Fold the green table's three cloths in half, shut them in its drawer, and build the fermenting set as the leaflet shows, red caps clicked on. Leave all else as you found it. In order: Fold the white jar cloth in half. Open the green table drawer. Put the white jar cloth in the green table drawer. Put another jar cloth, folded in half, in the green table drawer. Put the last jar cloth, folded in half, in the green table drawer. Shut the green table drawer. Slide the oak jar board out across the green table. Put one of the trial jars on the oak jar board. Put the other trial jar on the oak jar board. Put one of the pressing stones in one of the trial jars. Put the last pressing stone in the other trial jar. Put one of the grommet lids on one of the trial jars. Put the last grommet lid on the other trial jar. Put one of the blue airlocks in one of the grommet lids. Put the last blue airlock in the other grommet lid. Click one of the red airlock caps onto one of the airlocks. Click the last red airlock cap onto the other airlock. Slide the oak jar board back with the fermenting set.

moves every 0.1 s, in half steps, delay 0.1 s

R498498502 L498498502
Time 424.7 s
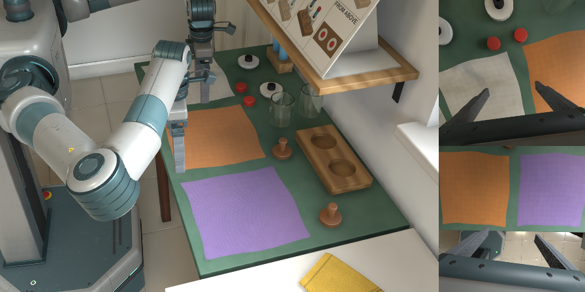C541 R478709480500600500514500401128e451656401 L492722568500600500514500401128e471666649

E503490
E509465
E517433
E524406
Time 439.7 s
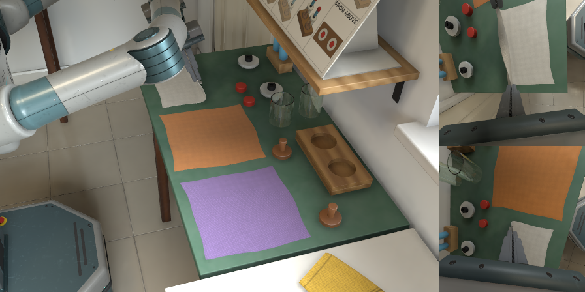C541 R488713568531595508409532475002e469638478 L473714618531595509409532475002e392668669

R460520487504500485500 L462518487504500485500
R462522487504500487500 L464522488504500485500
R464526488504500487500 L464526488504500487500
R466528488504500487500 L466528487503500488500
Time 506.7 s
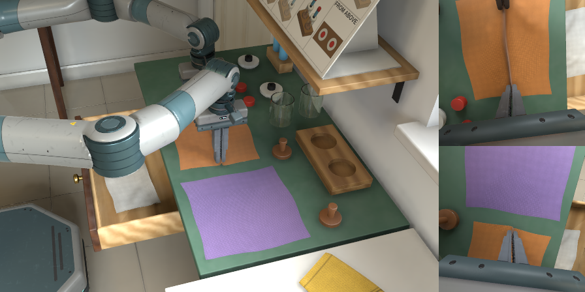C541 R505731496500600500404500473004e452659429 L494731547500600500404500473004e422662593

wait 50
R500498500 L498500501
R500492500 L498494501
R499488502500500500495 L498490501500500500495
R498482501 L496484501
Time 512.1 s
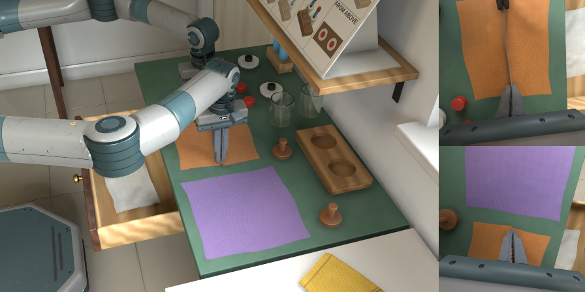C541 R505731496500600500404500474003e452659429 L494731547500600500404500473003e422662593

R498478501 L496480501
R496476501 L496478501
R498472501 L496472501e501484490
R498464501 L496464501e498478491
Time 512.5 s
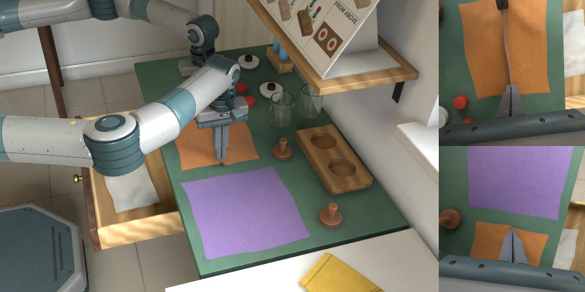C541 R505728496500600500404500474002e452658429 L493728547500600500404500473002e422660594

R498458501 L494458500
R496454501 L492456500
R496456501 L492456500
R496456499 L494456500
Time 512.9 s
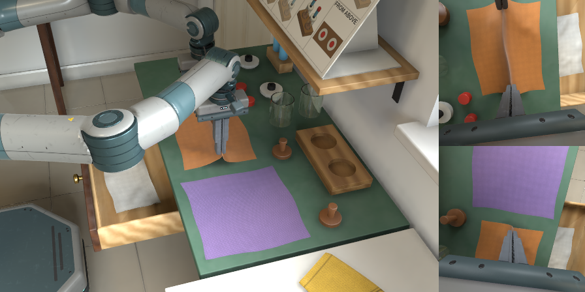C541 R505722496500600500404500474002e451655430 L493722547500600500404500473002e421656593

R498454499 L494456500
R496454501 L492454500
R492452500 L488450497
R488448499 L484448498
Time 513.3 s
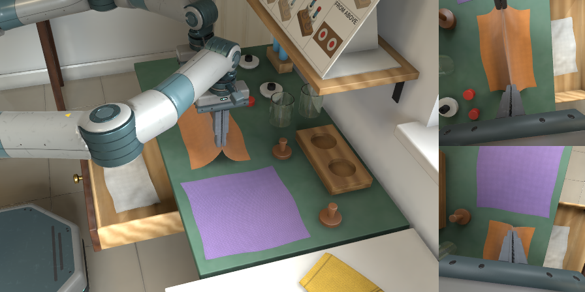C541 R505715496500600500404500474002e451651430 L492715546500600500404500473002e420652593

R486446498 L482448497
R484446498 L482446497
R484446498 L482444497e493468494
R484444498 L480446497
